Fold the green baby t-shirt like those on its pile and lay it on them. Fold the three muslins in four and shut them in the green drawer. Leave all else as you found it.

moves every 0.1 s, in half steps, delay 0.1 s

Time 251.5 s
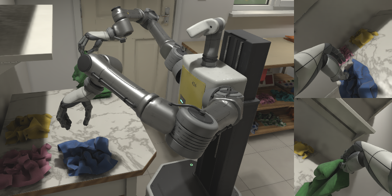C529 R434609550450585484419447474000t518548632i525563636m506562634r489558631e512584646 L450629434501600500599499514039t514477634i525422635m507422635r488421632e536591376

Rt501516493
Rt501516493
Rt501516493
Rt501516493
Rt501516493
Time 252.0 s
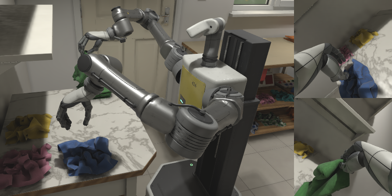C529 R434609550450585484419447474000t518548632i525563636m506562634r489558631e513584646 L450629434501600500599499514039t514477634i525422635m507422635r488421632e536591376

Rt501516493
Rt501516493
Rt501516493
Rt501516493
Rt501516493
Rt501516493
R502498497t501516493
Rt501516493
R504496498t501516493
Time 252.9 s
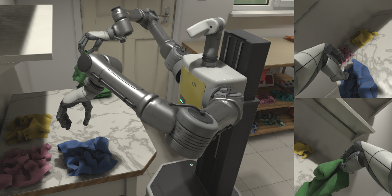C529 R434609550450585484419447474000t518548632i525563636m506562634r489558631e512584646 L450629434501600500599499514039t514477634i525422635m507422635r488421632e536591376

Rt501516493
Rt501516493
Rt501516493
Rt501516493
Rt501516493
Rt501516493
Rt501516493
Rt501516493
R502494497t501516493
R503488492t501516493
R502480484500500497500t501516493
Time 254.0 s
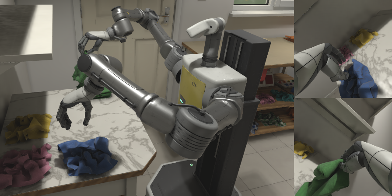C529 R434609550450585484419447474000t518548632i525563636m506562634r489558631e512584646 L450629434501600500599499514039t514477634i525422635m507422635r488421632e536591376

R502474474501498496500t501516493
R502478464501498496500t501516493e468476473
R502486458501500496500t501516493e462474468
R503490450t501516493
R503496444502500497500t501516493
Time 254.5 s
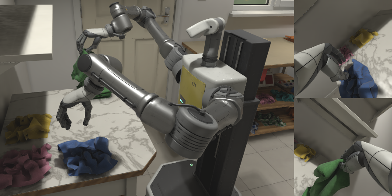C529 R434604543453587484418450474000t518548632i525563636m506562634r489558631e506580641 L450629434501600500599499514039t514477634i525422635m507422635r488421632e535591376

R501498440502500497500t501516493
R499498439501500496500t501516493
R500498434t501516493
R499496432501500498500t501516493
R498496433501500498500t501516493
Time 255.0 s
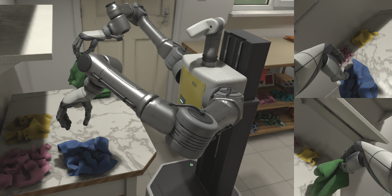C529 R434604526456588485416453473000t518548632i525563636m506562634r489558631e490573625 L450629434501600500599499514039t514477634i525422635m507422635r488421632e536591376

R498498433501500496500t501516493e459476436
R497498435t501516493
R497498435502500497500t501516493
R497500432502498497500t501516493
R495504428501498496500t501516493
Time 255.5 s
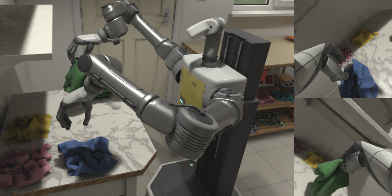C529 R432604510459590487414457473000t518548632i525563636m506562634r489558631e482568611 L450629434501600500599499514039t514477634i525422635m507422635r488421632e536591376

R493508430500500497500t501516493
R494510432500500497500t501516493
R496510436501500496500t501516493
R499512446t501516493
R502516461501500498500t501516493
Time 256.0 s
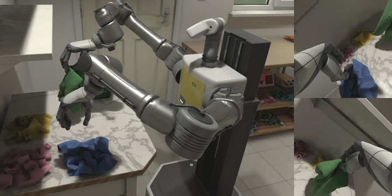C529 R431607492463592488413461472000t518548632i525563636m506562634r489558631e473566593 L450629434501600500599499514039t514477634i525422635m507422635r488421632e536591376

R505518474501500498500t501516493
R509522484t501516493
R513528490t501516493e493504487
R518534493t501516493
R519536495t501516493
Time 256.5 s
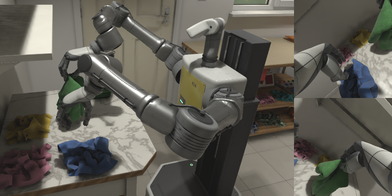C529 R432613485464593489412462472000t518548632i525563636m506562634r489558631e470567586 L450629434501600500599499514039t514477634i525422635m507422635r488421632e536591376

R518538499t501516493
R519538502t501516493
R520536503498500499500t501516493
R522534504500500497500t501516493
R521532506t501516493
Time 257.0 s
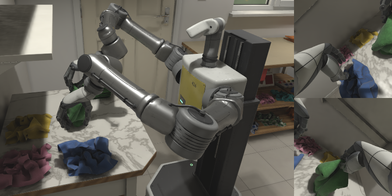C529 R437624484464593488412462472000t518548632i525563636m506562634r489558631e468570583 L450629434501600500599499514039t514477634i525422635m507422635r488421632e536591375

R521530506501500498500t501516493
R524530505501500498500t501516493
R525530507501500498500t501516493
R526530509501500498500t501516493
R526530509t501516493
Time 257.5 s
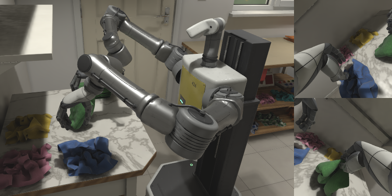C529 R442631486465593489411464471000t518548632i525563636m506562634r489558631e467572582 L450629434501600500599499514039t514477634i525422635m507422635r488421632e536591375

R526528509500500497500t501516493
R527526508501500496500t501516493
R528526509t501516493
R528528509t501516493
R528528509502500497500t501516493
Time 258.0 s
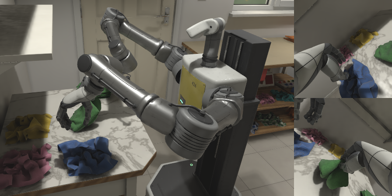C529 R449639488467594489411466471000t518548632i525563636m506562634r489558631e465574580 L450629434501600500599499514039t514477634i525422635m507422635r488421632e536591376

R528526509501500496500t501516493
R530526510501500496500t501516493e496506489
R530524510501500496500t501516493e496504489
R531524512501500496500t501516493
R531524512501500496500t501516493
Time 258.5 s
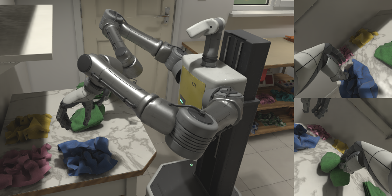C529 R456647490471595490410469471000t518548632i525563636m506562634r489558631e464576578 L450629434500600500599499514039t514477634i525422635m507422635r488421632e536591375

R530522510504500495500t501516493
R530518510504500495500t501516493
R530516510501500496500t501516493
R530514510501500496500t501516493
R530514510502500494500t501516493
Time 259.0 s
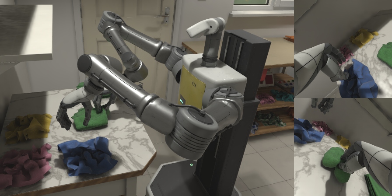C529 R463652493474596491409472470000t518548632i525563636m506562634r489558631e463577576 L450629434501600500599499514039t514477634i525422635m507422635r488421632e536591375

R531512509t501516493
R530510510501500496500t501516493
R530510510501500496500t501516493
R526508509502500494500t501516493
R524506508t501516493
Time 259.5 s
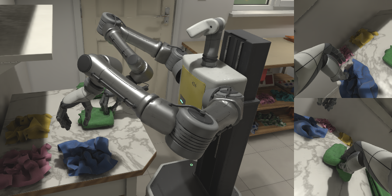C529 R471655495478597492408476470000t518548632i525563636m506562634r489558631e462578573 L450629434501600500599499514039t514477634i525422635m507422635r488421632e536591375

R516504505t501516493
R512502504501500498500t501516493
Rt501516493
Rt501516493
Rt501516493
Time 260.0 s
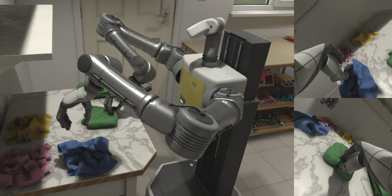C529 R474656496480598493407479470000t518548632i525563636m506562634r489558631e462579571 L450629434500600500599499514039t514477634i525422635m507422635r488421632e536591375

Rt501516493
Rt501516493
Rt501516493
Rt501516493
Rt501516493
Rt501516493
Rt501516493
Rt501516493
R502500504t501516493
Rt501516493
Rt501516493
Rt501516493
Rt501516493
Rt501516493
Rt501516493
Rt501514494i498487495
Rt500505498i499492497m500498500r500502500
Rt498493501i500500499m500502501r500506500
Rt498489502i500502500m500503501r500507500
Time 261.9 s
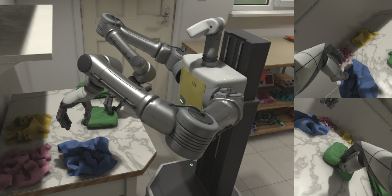C529 R474657496480598493407479470000t518548632i525563636m506562634r489558631e462579572 L450629434500600500599499514039t514477634i525422635m507422635r488421632e536591375

Rt498488502
hold
Ri500503500m500502500r500503500
Rt500497500i500504500m500503500r500504500
Ri500503500
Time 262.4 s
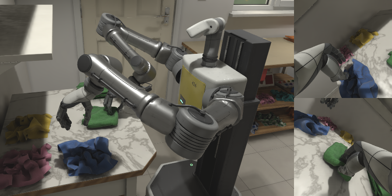C529 R474657496480598493407479470014t516535634i525565636m506565635r489565631e462579572 L450629434500600500599499514039t514477634i525422635m507422635r488421632e536591375

Rt500499500
Rt500498500i500502500m500503500r500502500
R503498502t500497500i500503500m500503500r500503500
hold
hold
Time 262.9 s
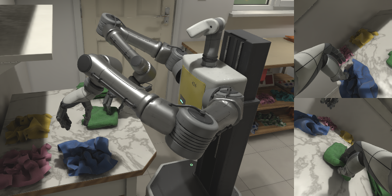C529 R475657497480598493407479470022t515532634i525569635m506570635r489570631e462579572 L450629434501600500599499514039t514477634i525422635m507422635r488421632e536591375

Rt500498500i500503500m500503500r500502500
Rt499497500i500504500m500504500r500503500
R503498500i500503500
hold
Rt500497500i500502500m500502500r500502500
R503494502501500498500i500503500m500502500r500503500
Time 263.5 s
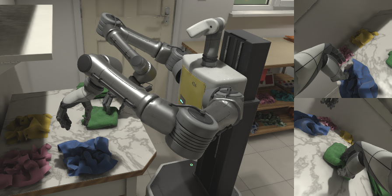C529 R475656496480598493407479470029t515528634i525573635m506574635r489574631e462578571 L450629434500600500599499514039t514477634i525422635m507422635r488421632e536591375

R504482505502500494500t500497500m500502500
R502460507503500492500t499497500i500503500m500503500r500503500
R503448510504500491500
R500448513503496490500t500498500i500502500m500502500r500502500
R494454521503494490500
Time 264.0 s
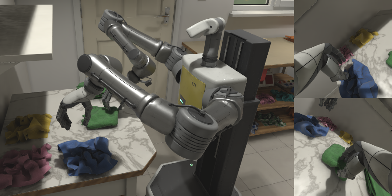C529 R475650498485599496406484470037t514524634i525577635m506577635r489578632e464574577 L450629434501600500599499514039t514477634i525422635m507422635r488421632e536591375

R484458531502492491500t500499500
R478460546503490492500e533498598
R469462560503488492500e544506614
R462462572503490492500
R457464583503490492500
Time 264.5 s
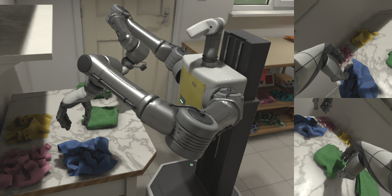C529 R471639507493600498408493462039t514523634i525578635m506578635r489579632e472572599 L450629434500600500599499514039t514477634i525422635m507422635r488421632e536591376

R454470586503490492500
R454476586503490492500
R462482569
R474486548501496498500
R485492526501498498500
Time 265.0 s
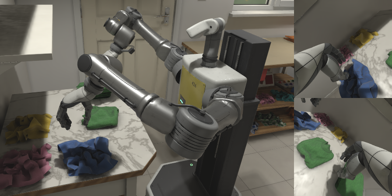C529 R460632528499600500411499454039t514523634i525578635m506578635r489579632e488580627 L450629434500600500599500514039t514477634i525422635m507422635r488421632e536591375

hold
hold
hold
hold
hold
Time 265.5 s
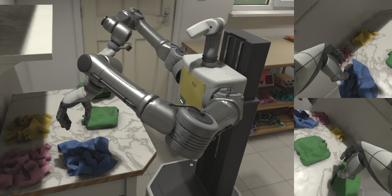C529 R458632531500600500411500454039t514523634i525578635m506578635r489579632e490581630 L450629434501600500599499514039t514477634i525422635m507422635r488421632e536591376

R504498498
hold
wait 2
R501500498500496500500 L501500506500502500500
R499502494500494500500 L502504514499506502500
R497510488499488502500 L503510525500514503500
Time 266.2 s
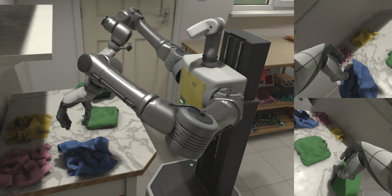C529 R458632531500600500412500453039t514523634i525578635m506578635r489579632e490581630 L450629434501600500599499513039t514477634i525422635m507422635r488421632e535591376

R495516484499482502500 L503514535500520503500
R494520478498478503500e489506494 L503518545500524503500
R493522477498476503500 L503522552500528503500
R492524474498474503500 L504524554502530504500
R489526474498472503500 L505526552502528504500
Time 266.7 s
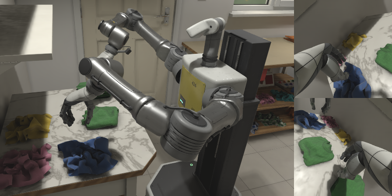C529 R456636526498600499420498439039t514523634i525578635m506578635r489579632e488582629 L450633444498600500600502495039t514477634i525422635m507422635r488421632e532595377

R489524474498472503500 L507528550502528504500
R492524474496474502500 L508530552500528503500
R491524473496474502500 L510528550502528504500
R491526473496474502500 L510530550502530504500
R489526471496474502500 L510532546502530504500
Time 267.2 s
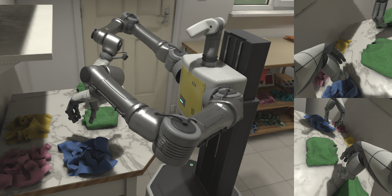C529 R453643519497600496438495422039t514523634i525578635m506578635r489579632e483587626 L451641458495600501595505470039t514477634i525422635m507422635r488421632e527601378

R489526471496476502500 L510534546502528504500
R488524476496478502500 L511530541502524504500
R491520478496480502500 L510526536503522502500
R494514485498486503500 L509520524502516501500
R499508489499490502500 L506512515502510501500
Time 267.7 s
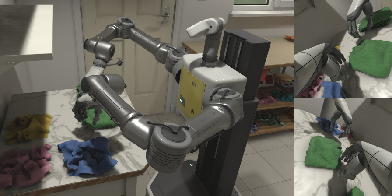C529 R449650512497600493457492410039t514523634i525578635m506578635r489579632e477594623 L453650470493600504584508447039t514477634i525422635m507422635r488421632e523610381

hold
hold
L503498500
hold
hold
R503506500500502500500 L503504500
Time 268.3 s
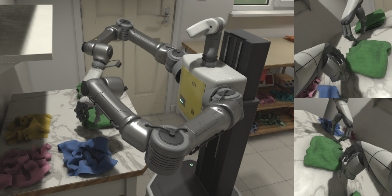C529 R449651511497600492460492409039t514523634i525578635m506578635r489579632e477595622 L453651471493600505583509444039t514477634i525422635m507422635r488421632e523610381

R503512500500504500500 L504512501
R504524498499506502500e496500495 L503524502
R504530498499508502500 L505530504
R504526498 L505526504
R503518500500504500500 L504518501
